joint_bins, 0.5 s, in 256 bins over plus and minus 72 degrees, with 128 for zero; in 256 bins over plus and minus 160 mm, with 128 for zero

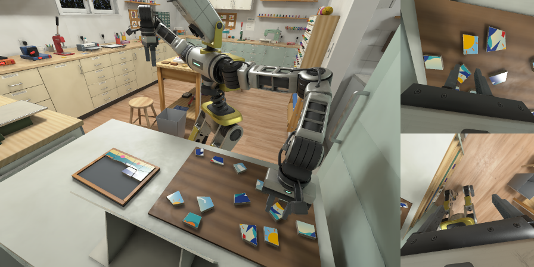R joints 135 49 -98 121 -51 98 -107, 298 -167 296, 0 0 -100, 0 -100 0, 110. L joints 67 113 -86 82 -78 74 3, 189 666 61, 0 -1 -100, 57 -82 1, 34. Torso joints 402. Base. Camera 533 826 510, -40 -73 -55, -89 46 4

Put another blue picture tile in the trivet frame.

128 128 128 128 128 128 128 255 129 126 118 98 139 127 114 79 128 128 128 128
